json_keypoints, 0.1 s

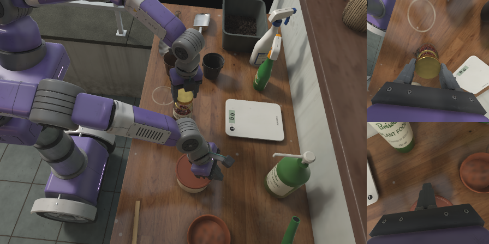R 731 -222 85, 50 -12 -86, -24 -97 0, 0. L 602 36 138, 1 0 -100, 92 38 1, 59. Camera 608 -512 862, 0 52 -85, 99 9 5
{"right": {"points": [671.4, -207.4, 188.1, 733.9, -212.4, 85.2, 729.1, -231.8, 85.2]}, "left": {"points": [601.2, 35.8, 258.1, 639.0, 51.1, 138.5, 565.5, 20.9, 137.8]}}

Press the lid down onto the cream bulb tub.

{"right": {"points": [669.5, -205.9, 196.9, 731.8, -210.9, 94.0, 727.0, -230.3, 93.9]}, "left": {"points": [601.1, 35.9, 258.1, 634.4, 49.3, 138.4, 569.9, 22.9, 137.8]}}
